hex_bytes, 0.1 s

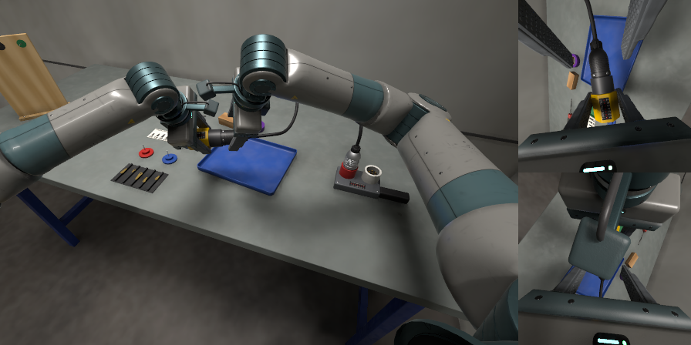R -64 365 520, -27 82 51, -5 -54 84, 80. L -146 415 548, 15 83 54, 5 54 -84, 54. Camera 1385, 0 70 71, 100 0 0

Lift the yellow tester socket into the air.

80380088D800800800748800800800800800800A71
